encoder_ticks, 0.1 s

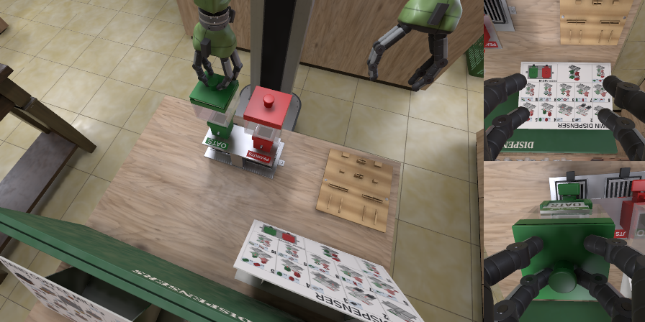R joints -24 16 72 24 48 -140 -12, 570 -5 1123, 8 -8 -99, 4 100 -7, 37, tips 18 -26 146, 18 26 146, -18 15 147, -18 -18 149. L joints 34 -18 79 74 73 -142 -60, 494 396 1186, 48 0 -88, 2 100 0, 70, tips 19 43 146, 18 -43 146, -18 -43 147, -18 43 147. Torso joints 841. Base. Camera 951 222 1575, -37 -17 -91, -35 94 -4
1772,2227,2866,2322,2594,451,1915,37,18,-26,146,18,26,146,-18,15,147,-18,-18,149,2437,1839,2948,2895,2874,430,1364,70,19,43,146,18,-43,146,-18,-43,147,-18,43,147,841,0,0,2048

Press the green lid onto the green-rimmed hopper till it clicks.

1772,2222,2859,2330,2587,462,1909,37,19,-26,146,18,26,147,-18,-1,141,-18,-5,145,2437,1839,2947,2895,2873,430,1364,70,19,44,146,18,-43,146,-18,-44,147,-18,43,147,841,0,0,2048
